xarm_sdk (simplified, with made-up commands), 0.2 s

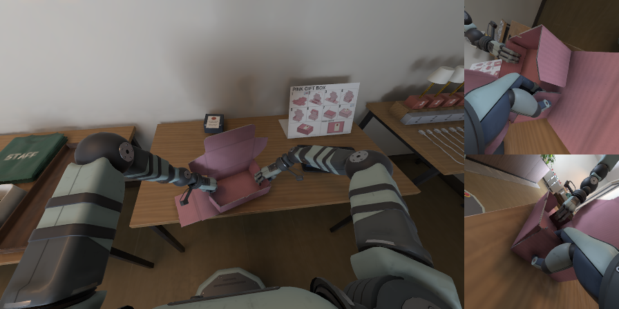R 517 -209 835, -1 16 -99, -12 98 16, 19, tips 14 31 101, 18 61 105, 4 65 104, -10 71 102. L 502 51 834, 23 6 -97, -3 100 5, 0, tips 12 -33 103, 17 -42 104, 5 -42 104, -10 -45 100. Base. Camera 129 -10 1517, 65 -7 -76, -11 -99 0
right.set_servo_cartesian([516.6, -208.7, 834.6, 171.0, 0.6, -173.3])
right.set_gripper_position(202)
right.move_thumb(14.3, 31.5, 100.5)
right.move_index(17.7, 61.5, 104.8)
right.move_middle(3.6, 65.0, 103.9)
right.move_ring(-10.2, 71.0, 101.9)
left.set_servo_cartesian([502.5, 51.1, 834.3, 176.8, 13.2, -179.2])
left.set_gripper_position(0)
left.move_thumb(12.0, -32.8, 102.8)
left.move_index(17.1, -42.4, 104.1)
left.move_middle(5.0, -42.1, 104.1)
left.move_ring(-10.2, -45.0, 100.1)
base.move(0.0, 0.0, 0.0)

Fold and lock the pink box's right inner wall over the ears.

right.set_servo_cartesian([519.8, -207.1, 831.6, 171.9, 0.3, -168.8])
right.set_gripper_position(6)
right.move_thumb(14.3, 40.5, 97.5)
right.move_index(16.7, 47.5, 101.8)
right.move_middle(3.6, 55.0, 102.9)
right.move_ring(-10.2, 67.0, 101.9)
left.set_servo_cartesian([500.3, 54.5, 824.7, 176.3, 12.5, -179.2])
left.move_thumb(16.5, -60.8, 87.5)
left.move_index(16.2, -27.1, 96.2)
left.move_middle(4.3, -33.5, 99.8)
left.move_ring(-10.2, -45.8, 100.5)
base.move(0.0, 0.1, 0.0)
